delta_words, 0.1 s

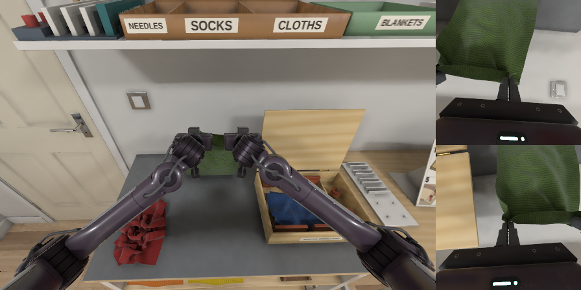R 75 419 509, -1 48 88, -100 -1 -1, 2. L -73 419 509, 0 48 88, -100 0 0, 2. Base. Head 0 42. Camera 1547, 0 67 74, 100 0 0

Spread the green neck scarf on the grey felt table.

R down 17 near 20 tipnear 2 close 2 L down 16 near 20 tipnear 3 close 2 B500500500
